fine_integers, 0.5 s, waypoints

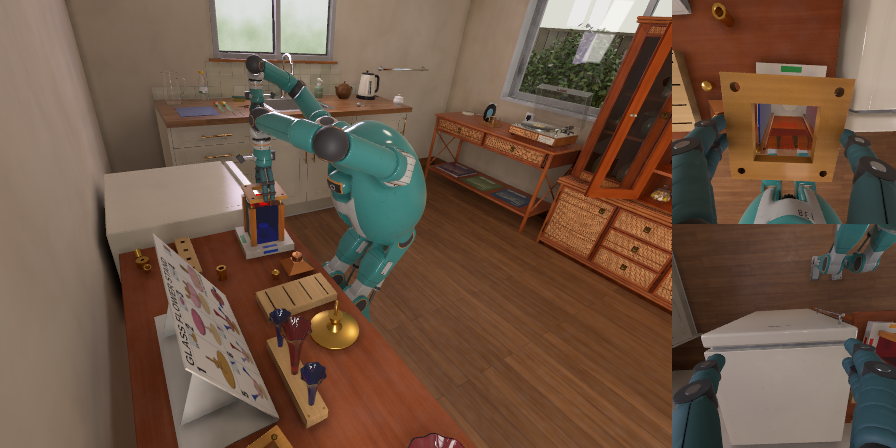R 324 -415 330, 0 0 -100, 0 100 0, 126, tips 0 -75 146, 12 74 147, -12 74 147. L 454 4 226, 0 1 -100, -9 -100 -1, 121, tips 0 70 146, 12 -68 147, -12 -68 147. Base. Camera 818 1031 737, -47 -72 -51, -86 51 8
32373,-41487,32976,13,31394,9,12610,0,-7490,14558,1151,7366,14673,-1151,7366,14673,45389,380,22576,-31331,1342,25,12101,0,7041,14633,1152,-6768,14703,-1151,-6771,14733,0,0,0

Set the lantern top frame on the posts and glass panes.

32375,-41450,32987,1,31388,31,12610,0,-7487,14559,1152,7360,14675,-1151,7360,14675,45467,-968,21510,-31422,1281,-63,10630,0,5448,14991,1152,-5487,14964,-1152,-5585,15023,10,-1,1
